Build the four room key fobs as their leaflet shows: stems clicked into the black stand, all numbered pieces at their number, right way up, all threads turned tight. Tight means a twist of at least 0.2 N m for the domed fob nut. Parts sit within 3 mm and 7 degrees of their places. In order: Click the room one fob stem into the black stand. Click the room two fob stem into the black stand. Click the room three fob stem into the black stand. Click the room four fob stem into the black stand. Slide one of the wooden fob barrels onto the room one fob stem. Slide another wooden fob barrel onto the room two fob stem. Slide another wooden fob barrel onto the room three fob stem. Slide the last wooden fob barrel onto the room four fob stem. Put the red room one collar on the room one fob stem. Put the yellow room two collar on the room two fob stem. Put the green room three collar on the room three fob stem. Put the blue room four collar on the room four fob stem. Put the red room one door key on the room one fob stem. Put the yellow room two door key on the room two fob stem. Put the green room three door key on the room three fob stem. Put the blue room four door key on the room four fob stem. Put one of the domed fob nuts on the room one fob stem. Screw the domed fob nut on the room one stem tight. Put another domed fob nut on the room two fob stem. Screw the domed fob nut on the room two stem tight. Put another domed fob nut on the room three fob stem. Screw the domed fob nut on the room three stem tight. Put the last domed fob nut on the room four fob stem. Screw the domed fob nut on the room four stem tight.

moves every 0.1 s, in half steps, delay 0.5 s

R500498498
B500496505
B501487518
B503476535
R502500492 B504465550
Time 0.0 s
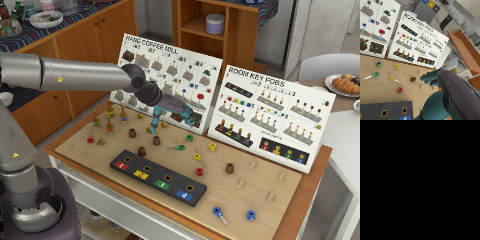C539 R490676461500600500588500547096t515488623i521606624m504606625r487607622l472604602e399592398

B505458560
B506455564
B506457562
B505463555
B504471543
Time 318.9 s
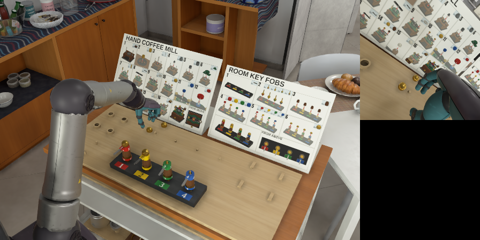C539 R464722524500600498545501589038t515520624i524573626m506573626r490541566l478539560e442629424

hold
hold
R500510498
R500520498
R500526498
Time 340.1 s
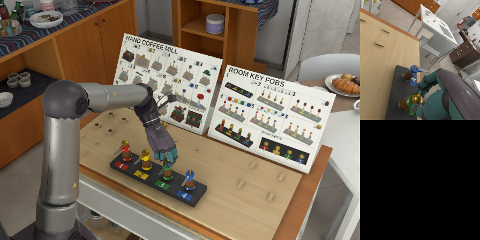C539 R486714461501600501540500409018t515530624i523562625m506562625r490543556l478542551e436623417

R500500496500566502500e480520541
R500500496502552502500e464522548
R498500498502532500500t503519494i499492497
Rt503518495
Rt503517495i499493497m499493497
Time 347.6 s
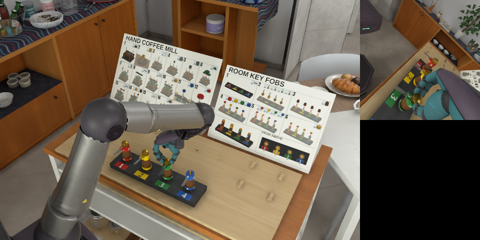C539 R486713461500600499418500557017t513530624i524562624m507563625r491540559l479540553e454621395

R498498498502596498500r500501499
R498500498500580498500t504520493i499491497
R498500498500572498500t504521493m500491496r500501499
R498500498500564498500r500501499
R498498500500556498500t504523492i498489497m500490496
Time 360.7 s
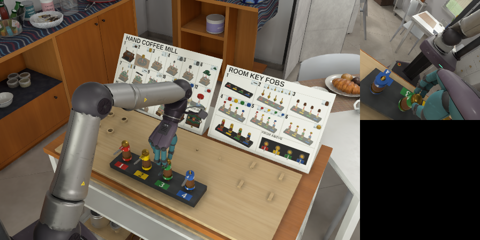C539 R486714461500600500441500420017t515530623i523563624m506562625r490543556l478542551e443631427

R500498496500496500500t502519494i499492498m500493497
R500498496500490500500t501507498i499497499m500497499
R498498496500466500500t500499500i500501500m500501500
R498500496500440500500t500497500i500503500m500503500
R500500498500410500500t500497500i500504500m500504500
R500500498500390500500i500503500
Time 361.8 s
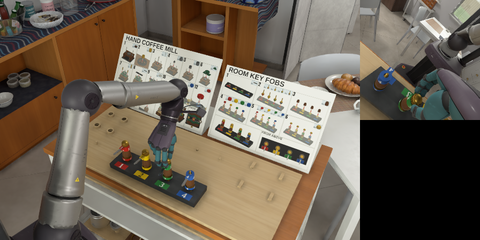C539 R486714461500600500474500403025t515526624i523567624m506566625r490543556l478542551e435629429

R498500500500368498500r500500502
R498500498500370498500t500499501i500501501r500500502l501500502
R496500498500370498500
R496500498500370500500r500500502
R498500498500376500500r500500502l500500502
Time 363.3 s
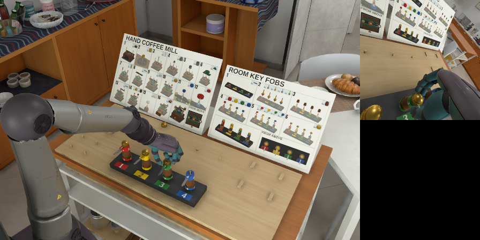C539 R486714461500600500596500529029t515524625i523569626m506569626r490540566l478539559e422613387

Rt501513496i499494498m499493497r500500499l501500499
R500500498500502500500t502524491i498488496m499487494r500500497l501500497
hold
R500498498500504500500t502520493m500489495r500500497
R500498498500518500500t502521493m500488495r500500497l501500498
R500498498500536500500l501500498
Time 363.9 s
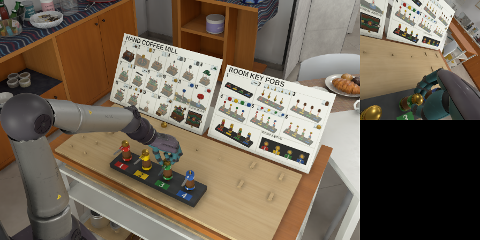C539 R486714461500600500596500528020t515529625i524563626m506565626r490540566l478539559e422613388

R500498498500552500500t503521493r500500497l500500498
R500498498500564500500t504522492r500500497l500500498
R500498496500570500500t505524492i498488496m500486495l500500498
R500498496500572500500t506526490i498487495m500486494r500501497l500501498
R500498496500572500500m499485493l500501498
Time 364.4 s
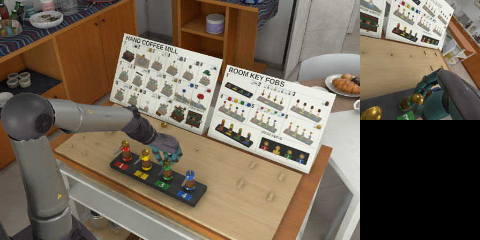C539 R486714461500600500598500522017t514531624i524562626m506564625r490540562l479539556e422613389

R500498496500570500500t507525491i498488496m498485494
R500498496500570500500i498489496r499501499l500501499
R500498496498572500500
R500498496498572500500t508524491m500487494r499502499l500501499
R500498496500568500500t508523492i497490496
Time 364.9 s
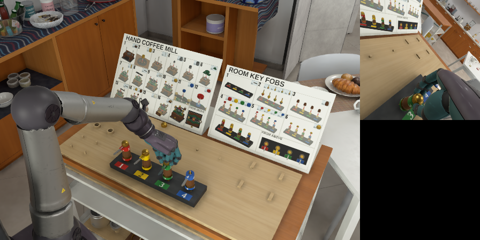C539 R486714461500600500597500474017t512531624i524561625m507564626r490540558l479540553e424615400

R500498496500548500500t509522493m500488495
Rt509521493m500488495
hold
Rt511522493i497490497
hold
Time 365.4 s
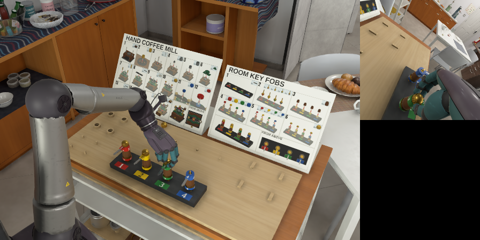C539 R486714461500600500570500429016t511531624i525561625m505563626r490542556l478542551e426620413

hold
R500498496500498500500t505512497i499494498m500493497
R500498498500494500500t498500500i501499500m499500500
R498498498500476500500t495498500i501502500m500503500
R498498498502454502500t496496500i500504500m500505500
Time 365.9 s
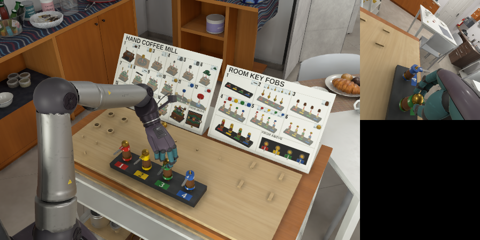C539 R486714461500600500558500419018t512530624i524562625m506564626r490543556l478542551e426621416

R498500496502426502500t499495499i500506499m500506499r500499502l500499501
R500498496500404500500t502496499i499506499m500503499r501497503l501497503
R500498498500390500500t503498500i499503500m500501500r500498506l501498505
R498498498500386500500r500499504
R498500498502384500500t501501500r500500503
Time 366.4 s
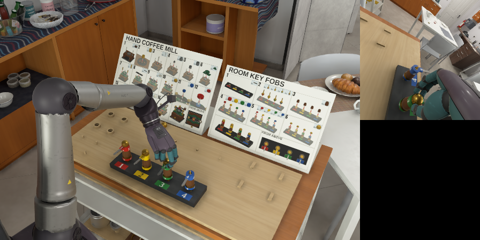C539 R486714461500600499564499424022t512528625i525564626m506566626r490543556l478542551e426620413

R498498498502390500500t501501500r500500502l500501503
R498498498502422498500r500500502
R500496498r500500502
R500498498r500500502l500500501
Rr500500502
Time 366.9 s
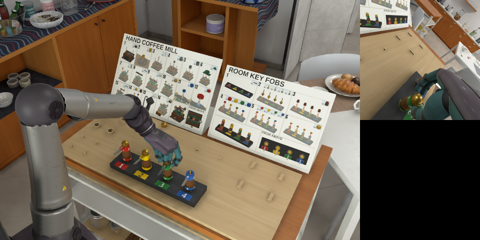C539 R486714461499600499599501486031t514524625i524569625m506570626r490540561l479539555e423614395

Rr500500502l500499501
hold
Rt500505500i500495500m500494500l501499501
hold
Rt500505500i500495500m500494500
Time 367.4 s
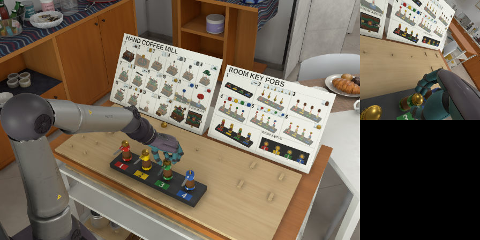C539 R486714461500600500596500529030t515525624i524569625m506569626r490540565l478540558e422613387

Rt500499500i500495500m500495500
R500500498500502500500t501506498i500497499m500496498
Rt502519494i499492497m500491495r500500498l500501498
R498500498t503531488i498487495m499486493r500500497l500500497
R498498498500502500500t504533487i497485495m499484493
R500498498500512500500r500500497l501500498
R500498498500528500500t503531487r500500497l501501498
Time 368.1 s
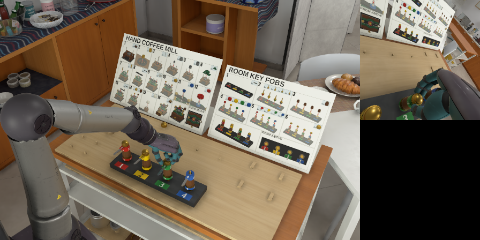C539 R486714461500600500596500528022t515527625i524564626m506564626r490540566l479539559e422613387

R502498498500542500500t503528489i498487495m500485493l501501498
R502498498500554500500t502521493i499490497m500488495r500500497l500500498
R502498498500558500500l500500498
R500498498500562500500r500501497l500500498
R500498496500562500500t506523491m500487494l500501498
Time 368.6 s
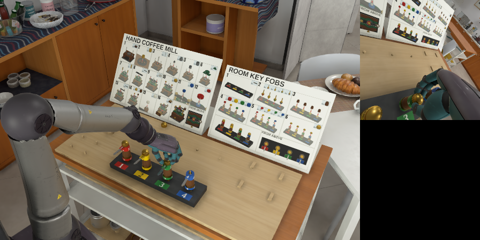C539 R486714461500600500597500524017t515531624i524563625m505563625r490540562l479539556e422613389

R500498496500562500500t509525491i497490497m500486494r500501498
R500498496500552500500t510526490i497490496m500485493l500501499
R500498496500532500500t511526490r499501499l500501499
Rt512526490
hold
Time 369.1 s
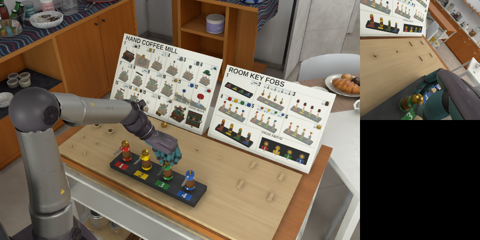C539 R486714461500600500599500484017t510531624i525561625m506564626r490540558l479540553e423615398

Rr500501499
hold
Rt510520493i498492497m499489495
Rt504507498i499497499m500496498
Rt500499500i500501500m500501500r500499501
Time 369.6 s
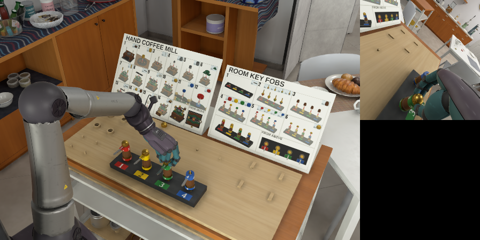C539 R486714461500600500591500458016t510531624i524561625m507564625r490542557l478542551e424616403

Rt499497500i500503500m500503500
Rt499495500i500505500m500505500
Rt503495500i500506500m500505500r500500503l500499504
Rt504496500i499505500m500503500r500499504l500499503
Rt504499501i499502501l501498506
Rm500499500r500499505
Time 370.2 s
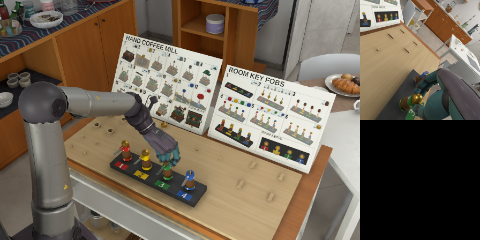C539 R486714461500600500591500458021t510529624i524563625m507565626r490541557l478542551e424616403

Rt502501500r500500504l500500503
Rl500500502
Rt501500500r500500502
Rr500500502
Rl500500501
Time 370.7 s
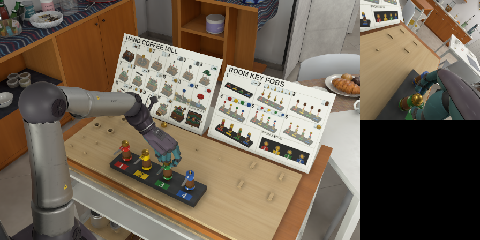C539 R486714461500600500590500457030t514524624i524569626m507570625r490540562l479539557e424616404

hold
hold
hold
hold
R502500496
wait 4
Rt500496500i500505500m500505500
R500496498
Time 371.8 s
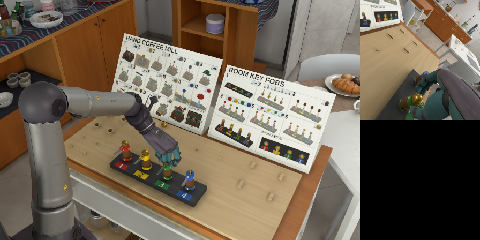C539 R486714461500600500591500458029t515525624i523569626m507569625r490540566l478540559e424616404

Rt500496500
hold
hold
hold
R500492496
R500478496
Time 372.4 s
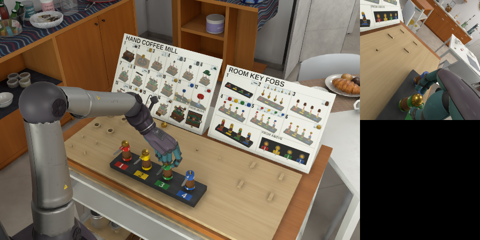C539 R486714461500600500591500457038t515521624i523573626m507573626r490540566l478540559e424616404

R498464510500496500500
R496454536500490500500
R493458570500478500500
R490474600500460500500
R489490618500442500500
R486504626500428500500
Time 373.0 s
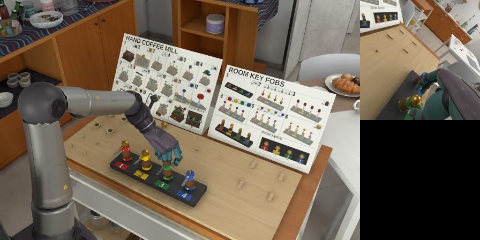C539 R486711461500600500591500458039t515520624i523574626m507574626r490540566l478540559e424616402

R488514626502418500500
R488522624502412500500
R489526622502408500500
R489530620502408500500
R489536620502408500500
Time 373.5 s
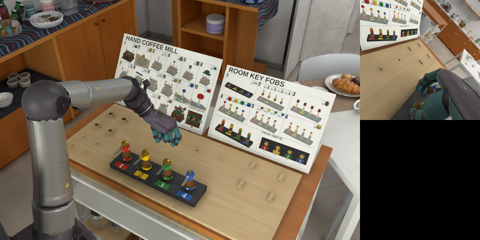C539 R484706482500600499599500488039t515520624i523574626m507574626r490540566l478540559e425618408

R489542620504408500500
R489548618504412500500
R489554616504418500500
R491558610504430502500
R491562602504444502500
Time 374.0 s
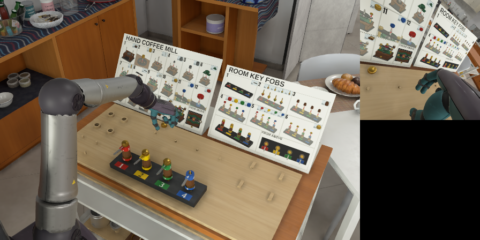C539 R482712509500600498585501553039t515520624i523574626m507574626r490540566l478540559e432622417

R494560580504462500500
R496552548502480500500
R497536522502492500500
R498518506
hold
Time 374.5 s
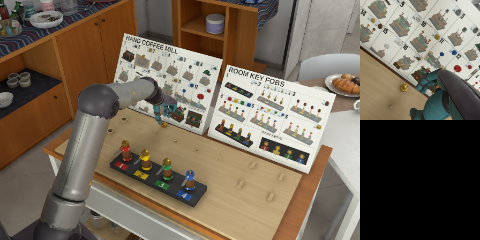C539 R479724534500600499543501590039t515520624i523574626m507574626r490540566l478540560e451636430

hold
hold
R500510498
R502520498
R502528498
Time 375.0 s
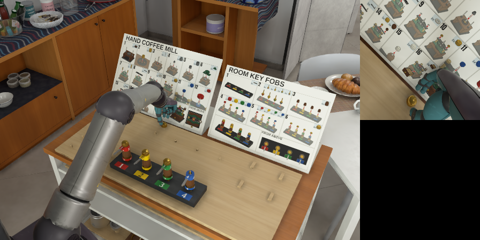C539 R479732541500600500534500594039t515520624i523574626m507574626r490540566l478540560e456643435

R502528498
R500522498
R500516498
hold
R500504498
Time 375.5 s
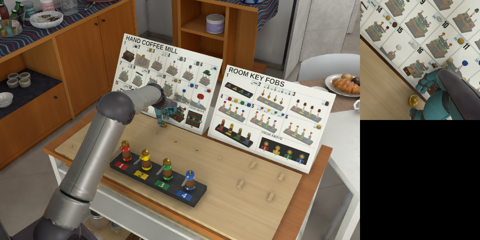C539 R479735541500600500534500594039t515520624i523574626m507574626r490540566l478540560e456644436

hold
hold
Rt500506500i500494500m500494500
hold
Ri500498500m500499500
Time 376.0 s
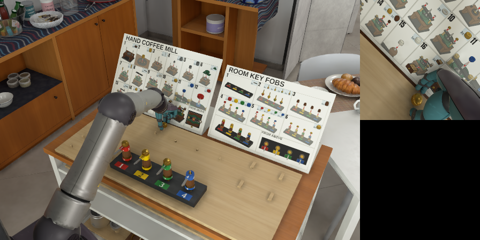C539 R479738541500600500535500594039t515520624i523574626m507574626r490540566l478540560e456645437

Rt500506500i500499499
hold
Rt500505499
Rt500506499
Rt500506499
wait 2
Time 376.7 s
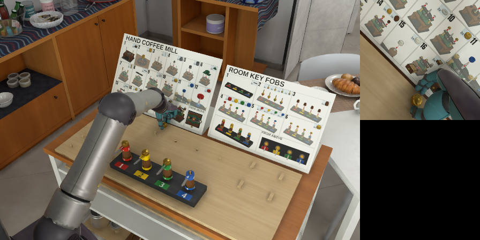C539 R479738541500600500535500594033t515525625i524573626m507573626r490540566l478540560e456646437

Rt500503500
hold
Rt501501499i500499500m500498499
Rt501506498i500496499m499495498r500500498l501500499
R500492498r500500497l501500498
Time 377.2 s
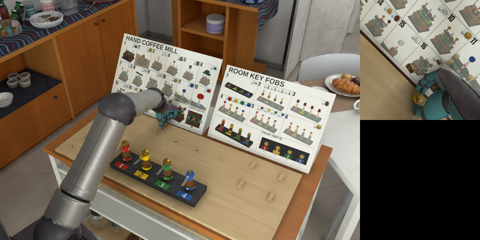C539 R479738541500600500535500594027t515530624i524572625m507573626r490540566l478540560e456646437

R500478496l500500497
R505456480500492500500t500504499m500498500r500500497
R512436452500478500500t500505499i499497500l500500498
R523426423500458500500t501506499m500498500r500501498l500501498
R528424403500436502500t501507498i499495499m500496499r500501498l501501498e610488377
R531428393500420502500t501509498i499494499m500495499r500501498l500501498e626514369
R533432391502410502500t501510497i499493499m500494499r500501498l500500498
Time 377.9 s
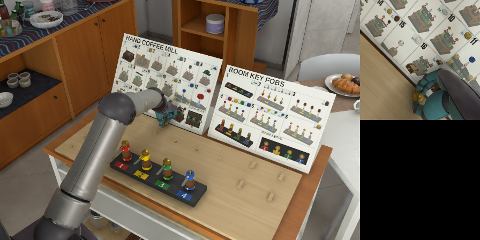C539 R479737541500600500534500594021t515533623i524570625m506569624r490540563l479540557e456644436

R533438393502406502500t501511497r500501498l500500498
R531448397502404502500t501513496i499492498m500493498r500501498
R531454399502402502500t502515495i499491498r499501498l500501499
R529462399502402502500t502516494m500492497r499501498l500501499
R529466399500402502500
